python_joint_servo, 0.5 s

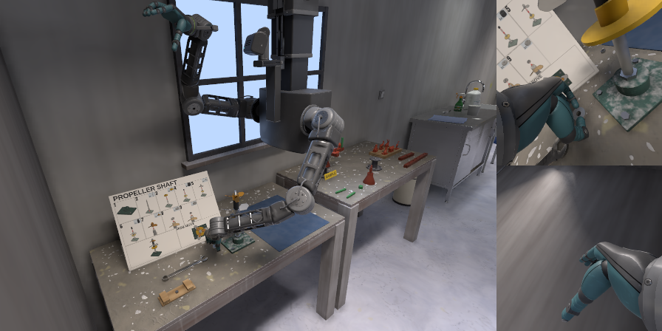R joints 97 12 -34 92 35 -76 37, 566 4 936, 70 42 -58, 56 18 81, 96, tips 15 -12 123, 21 106 124, 4 106 125, -13 107 122. L joints 35 14 -67 63 81 -53 -74, 437 -38 20, -1 -6 -100, 18 98 -6, 11, tips 18 -28 107, 18 -64 108, 6 -44 65, -10 -41 58. Torso joints 488. Base. Camera 919 897 851, -55 -75 -37, -80 60 -3
right.servo_j([1.693, 0.201, -0.586, 1.603, 0.606, -1.324, 0.649])
right.gripper.move(0.096)
right.move_thumb(0.015, -0.012, 0.123)
right.move_index(0.021, 0.106, 0.124)
right.move_middle(0.004, 0.106, 0.125)
right.move_ring(-0.013, 0.107, 0.122)
left.servo_j([0.616, 0.240, -1.174, 1.098, 1.421, -0.919, -1.296])
left.gripper.move(0.011)
left.move_thumb(0.018, -0.028, 0.107)
left.move_index(0.018, -0.064, 0.108)
left.move_middle(0.006, -0.044, 0.065)
left.move_ring(-0.010, -0.041, 0.058)
torso.move(0.488)
base.move(0.000, 0.000, 0.000)

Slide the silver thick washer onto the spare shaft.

left.servo_j([0.715, 0.432, -1.168, 1.477, 1.464, -1.124, -1.177])
left.gripper.move(0.000)
left.move_thumb(0.018, -0.032, 0.105)
left.move_index(0.019, -0.058, 0.105)
left.move_middle(0.006, -0.044, 0.063)
left.move_ring(-0.010, -0.042, 0.056)
